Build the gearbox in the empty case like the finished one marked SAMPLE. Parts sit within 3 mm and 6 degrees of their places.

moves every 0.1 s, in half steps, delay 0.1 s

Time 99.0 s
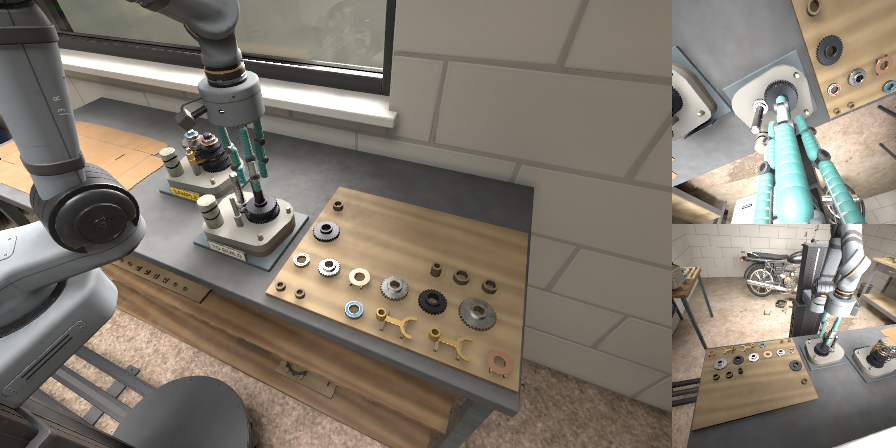C545 R454597391500600501599500485039e418502351

R543480463
R560506445
R566530439
R566544439
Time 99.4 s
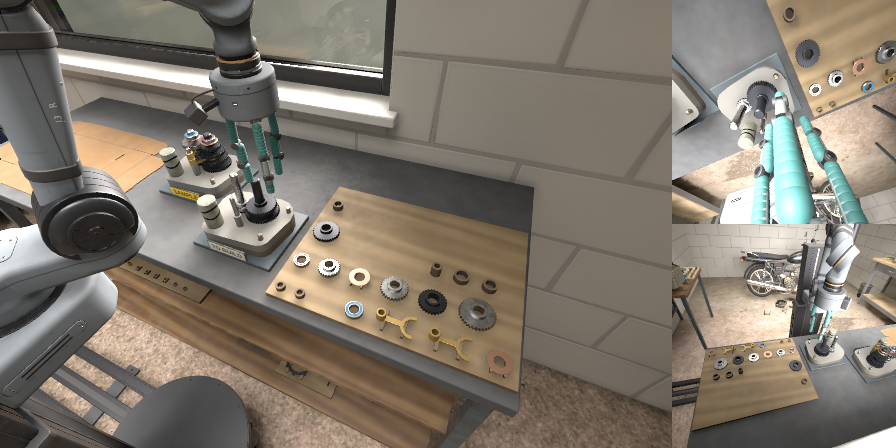C545 R462593384500600500599500485053e420502347

R563554440
R562556441
R563558444
R563558444501500498500
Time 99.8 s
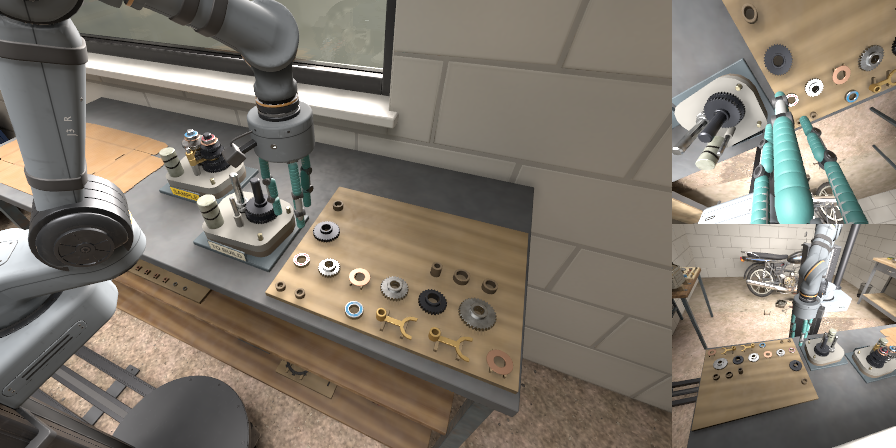C545 R478606370499600500599501485053e431505344

R559554447
R552550451
R535542467
R519532483
